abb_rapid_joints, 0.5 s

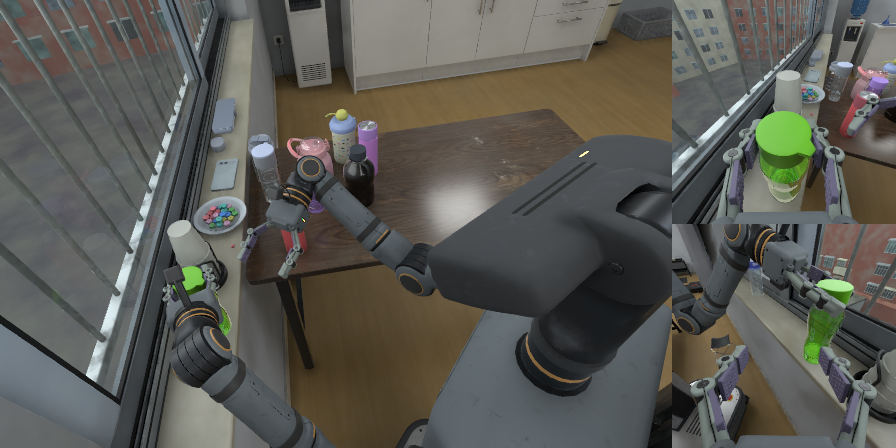R joints 42 1 78 78 -109 -64, 552 -14 259, -16 92 -35, 98 17 0, 90. L joints 20 -8 121 19 -75 -20, 625 104 288, 85 -40 -34, -43 -90 0, 54. Torso joints 632. Camera 104 240 865, 47 -51 -72, -79 -60 -8
T_ROB_R: MoveAbsJ [42.3,1.2,78.0,77.8,-108.7,-63.7], vmax, fine, tool0;
T_ROB_R: g_MoveTo 90.1;
T_ROB_L: MoveAbsJ [20.2,-7.7,120.5,19.0,-75.3,-20.2], vmax, fine, tool0;
T_ROB_L: g_MoveTo 54.3;
Set_torso [632.2];

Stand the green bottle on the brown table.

T_ROB_L: MoveAbsJ [21.9,-6.6,127.3,32.7,-88.2,-22.8], vmax, fine, tool0;
T_ROB_L: g_MoveTo 45.2;
